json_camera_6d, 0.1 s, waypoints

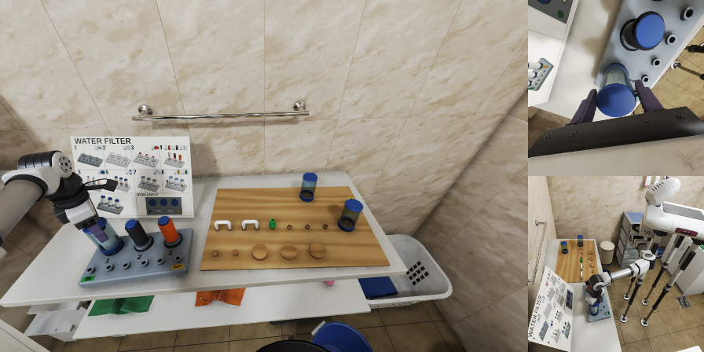R -472 154 580, -1 78 63, 71 45 -55, 65. Base. Head 20 39. Camera 1427, 0 -78 -63
{"arm": {"position": [-0.472, 0.154, 0.580], "rotation": [0.706, -0.443, 0.553, 0.709, 0.447, -0.546], "gripper": 0.065}, "base": [0.000, 0.000, 0.000], "head": [0.351, 0.682]}

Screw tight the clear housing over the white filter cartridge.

{"arm": {"position": [-0.473, 0.154, 0.579], "rotation": [0.707, -0.443, 0.552, 0.708, 0.448, -0.547], "gripper": 0.048}, "base": [0.000, 0.000, 0.000], "head": [0.351, 0.682]}
